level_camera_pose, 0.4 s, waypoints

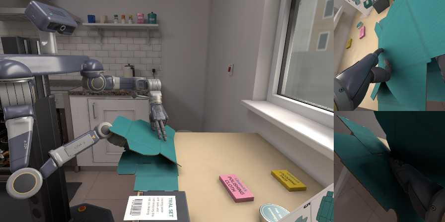R -100 454 839, 30 95 11, 88 -32 34, 30, tips 56 104 74, 27 144 96, 4 154 101, -18 145 97, -40 123 85. L -53 362 933, -6 99 14, -38 -16 91, 58, tips 33 -75 88, 28 -143 96, 5 -154 102, -10 -37 58, -21 -38 55. Base. Camera 1231, 0 26 97, 100 -1 0
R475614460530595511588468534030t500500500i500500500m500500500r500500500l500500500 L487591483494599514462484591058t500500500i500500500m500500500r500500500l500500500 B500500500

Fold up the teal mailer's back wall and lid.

R474617459521597508591478535016t499500501i500495505m500472522r501497504 L486592484494599516463483592047t495488501i501499499l501500500
